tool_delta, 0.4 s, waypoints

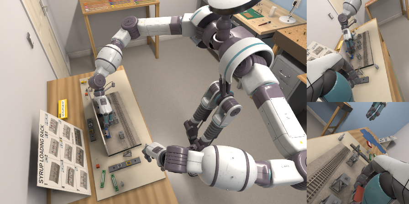R -296 1021 780, -10 98 -18, 41 -13 -90, 32, tips 21 31 153, 30 83 154, 6 83 154. L 10 877 433, 0 100 0, 68 0 -73, 51, tips 22 -22 153, 30 -93 155, 6 -94 155. Base. Camera 1958, -1 74 68, 100 1 0

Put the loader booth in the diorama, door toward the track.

R496503506515519500485t501507498i500496499m500498499 L500499500500501499500t500501500m500500500 B499500500
